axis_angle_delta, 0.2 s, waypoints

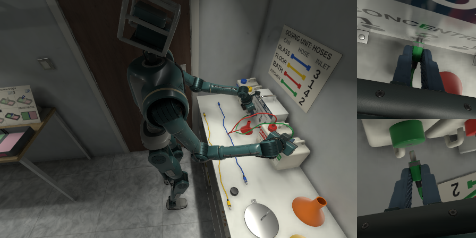R 611 -289 215, 84 37 -40, -41 91 1, 14. L 636 58 68, 46 -12 -88, -9 -99 9, 14. Base. Camera 52 -711 875, 6 72 -69, 98 -16 -7

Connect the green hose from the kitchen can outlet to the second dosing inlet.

right position: 0.1 0.0 -0.1; rotation: 0.53 0.85 0.07 0.1; gripper: 0.0
left position: 1.2 0.0 0.4; rotation: -0.11 -0.99 0.00 1.9; gripper: 0.0
base: 0.0 0.0 0.0
